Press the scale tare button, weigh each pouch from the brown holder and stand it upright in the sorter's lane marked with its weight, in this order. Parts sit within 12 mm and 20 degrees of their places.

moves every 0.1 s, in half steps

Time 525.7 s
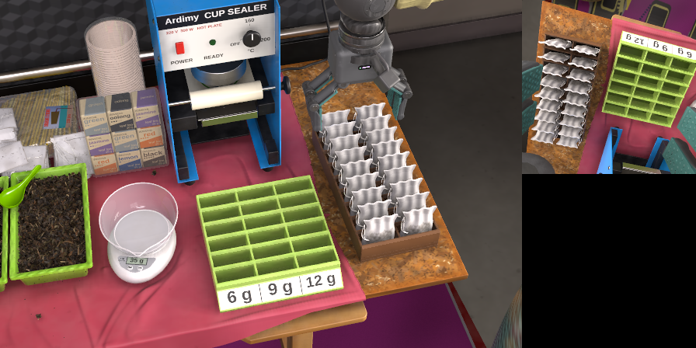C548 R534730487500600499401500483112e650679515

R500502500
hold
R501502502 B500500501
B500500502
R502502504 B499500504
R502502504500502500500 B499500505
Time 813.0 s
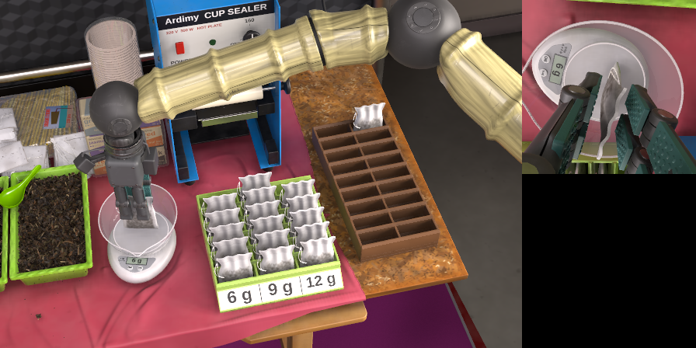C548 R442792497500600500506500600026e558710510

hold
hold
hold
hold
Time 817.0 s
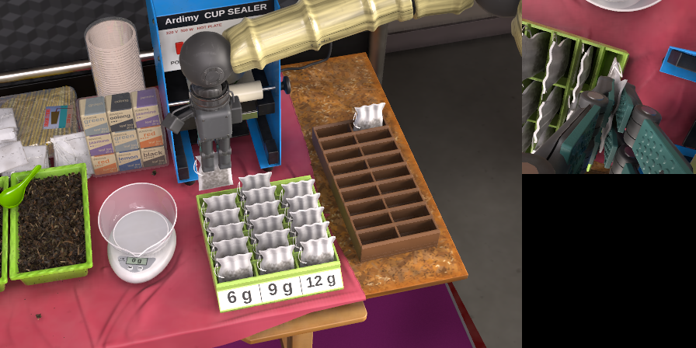C548 R477782512500600500479500598005e590701528

R497548499
R497532499
R497516499
hold
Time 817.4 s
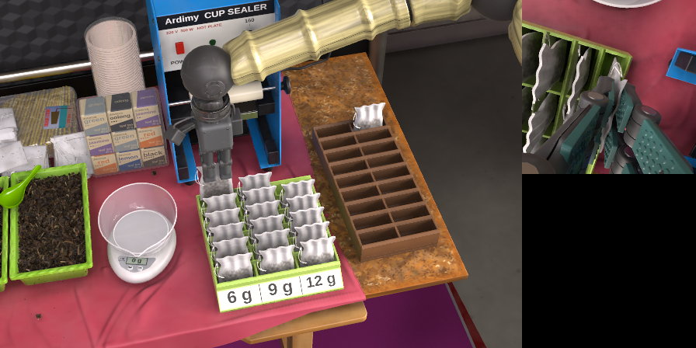C548 R477788512500600500479500598005e590704529

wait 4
R499504503
R503502505
hold
hold
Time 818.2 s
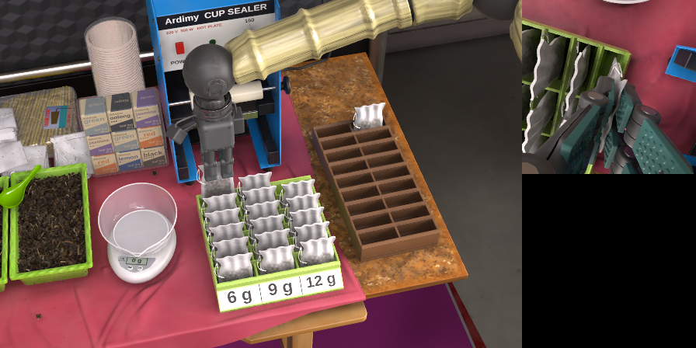C548 R478788512500600500479500598005e590704529

hold
R495512498
R495520498
R495526498
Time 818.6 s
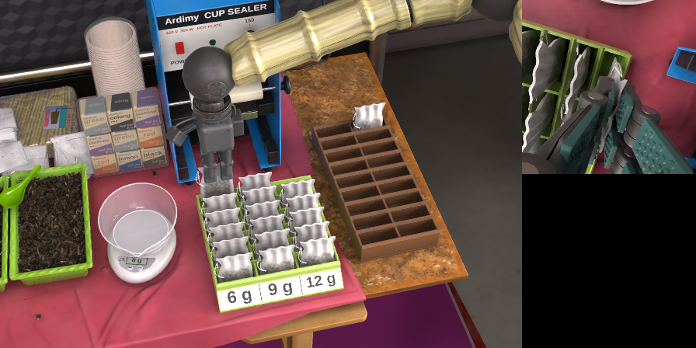C548 R478789512500600500479500598005e590704529

R497528499
R497534499
R498538501
R497536499
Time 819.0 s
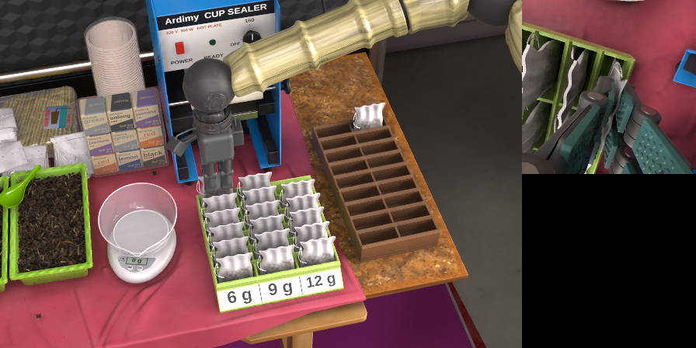C548 R478796512500600500479500598005e589707530

R497528499
hold
R498506501
hold
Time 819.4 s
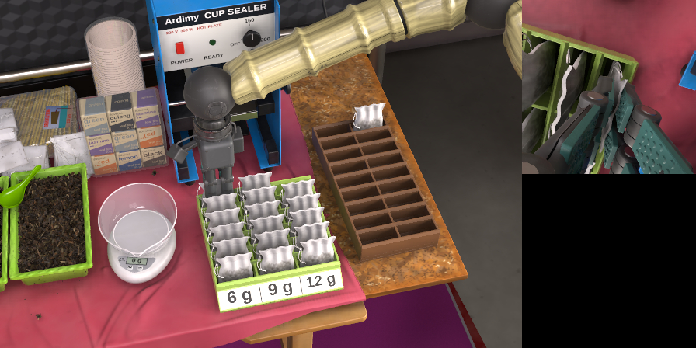C548 R478799512500600500479500598005e588708530

hold
R497504499500500500514
hold
hold
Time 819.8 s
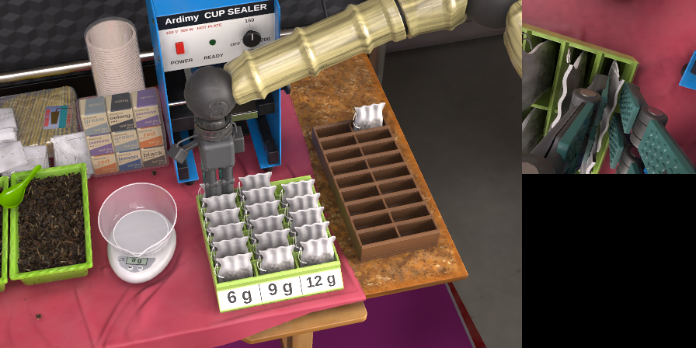C548 R478799512500600500479500598019e588708530

hold
R496500502
R498482501
R499460498
